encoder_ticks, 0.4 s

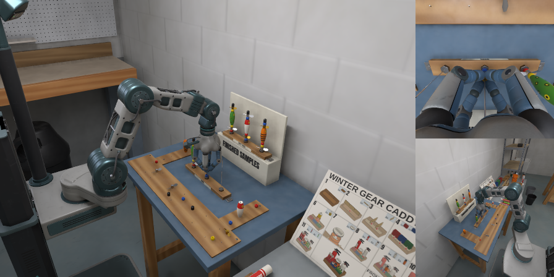R joints 65 -61 20 98 0 62 -49, 523 -176 73, 0 0 -100, 70 72 0, 7, tips 0 -13 157, 14 0 157, 0 13 158, -14 0 157. Torso joints 550. Base. Camera -91 -1057 784, 50 72 -47, 82 -57 1
2791,1348,2275,3159,2043,2756,1488,7,0,-13,157,14,0,157,0,13,158,-14,0,157,550,0,0,2048

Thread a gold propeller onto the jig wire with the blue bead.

2770,1375,2230,3112,2042,2849,1485,23,0,-21,157,21,0,158,0,22,158,-21,0,158,550,0,0,2048
